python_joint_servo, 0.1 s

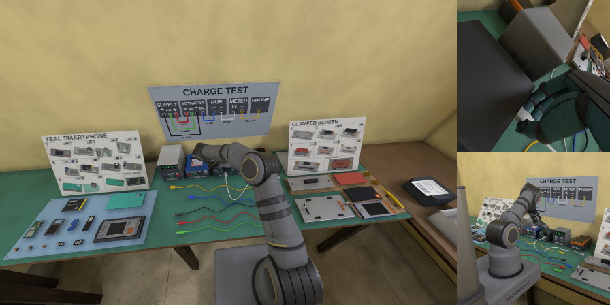R joints -4 54 34 75 -60 87 137, 522 114 50, -1 -1 -100, 8 -100 1, 10, tips 13 28 105, 20 51 105, 4 50 105. Torso joints 513. Base. Head -6 44. Camera 20 150 690, 72 -7 -69, -10 -99 0
arm.servo_j([-0.079, 0.943, 0.601, 1.312, -1.042, 1.513, 2.392])
arm.gripper.move(0.010)
arm.move_thumb(0.013, 0.028, 0.105)
arm.move_index(0.020, 0.051, 0.105)
arm.move_middle(0.004, 0.050, 0.105)
torso.move(0.513)
base.move(0.000, 0.000, 0.000)
head.move(-0.101, 0.769)

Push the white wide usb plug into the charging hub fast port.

arm.servo_j([-0.087, 0.963, 0.596, 1.268, -1.048, 1.512, 2.378])
arm.gripper.move(0.000)
arm.move_thumb(0.017, 0.055, 0.093)
arm.move_index(0.018, 0.039, 0.100)
arm.move_middle(0.004, 0.036, 0.098)
